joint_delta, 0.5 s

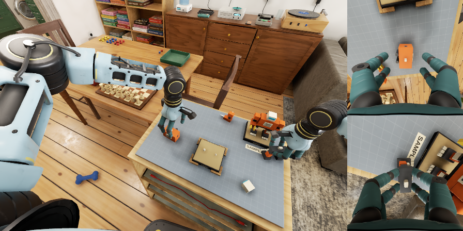R joints 98 61 -112 101 88 -70 26, 493 -298 75, 8 2 -100, 97 24 9, 18, tips 19 -16 129, 19 18 131, -19 18 131, -19 -17 130. L joints 106 31 -118 97 102 -69 41, 480 117 98, 0 0 -100, -94 34 0, 67, tips 19 42 131, 19 -42 131, -19 -42 131, -19 42 131. Torso joints 678. Base. Camera 130 19 575, 64 17 -75, 26 -97 0

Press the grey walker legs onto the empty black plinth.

R543526540584533433347485t500540470i500446444m500447444r500551448 L500500500499500500499501t500500500i500500500m500500500r500500500 B500500500
